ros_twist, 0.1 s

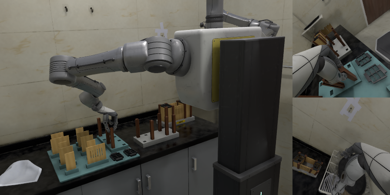R 633 -480 533, 0 0 -100, 99 -14 0, 104, tips 9 -10 133, 25 112 135, 7 113 135, -11 113 131. L 597 236 143, 0 0 -100, 0 100 0, 6, tips 16 -33 135, 17 -64 136, 7 -47 80, -11 -43 71. Base. Camera -608 692 647, 84 -48 -25, -51 -86 -5

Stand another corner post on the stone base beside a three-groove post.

right_twist: {linear: {x: 0.000, y: 0.000, z: 0.000}, angular: {x: 0.00, y: 0.00, z: 0.00}}
right_gripper: {position: 0.104}
right_thumb: {thumb_x: 0.000, thumb_y: 0.000, thumb_z: 0.000}
right_index: {index_x: 0.000, index_y: 0.000, index_z: 0.000}
right_middle: {middle_x: 0.000, middle_y: 0.000, middle_z: 0.000}
right_ring: {ring_x: 0.000, ring_y: 0.000, ring_z: 0.000}
left_twist: {linear: {x: 0.000, y: 0.000, z: 0.000}, angular: {x: 0.00, y: 0.00, z: 0.00}}
left_gripper: {position: 0.000}
left_thumb: {thumb_x: 0.005, thumb_y: -0.051, thumb_z: -0.018}
left_index: {index_x: 0.009, index_y: 0.044, index_z: -0.015}
left_middle: {middle_x: 0.000, middle_y: 0.000, middle_z: -0.016}
left_ring: {ring_x: 0.000, ring_y: 0.000, ring_z: -0.015}
cmd_vel: {linear: {x: 0.000, y: 0.000}, angular: {z: 0.00}}
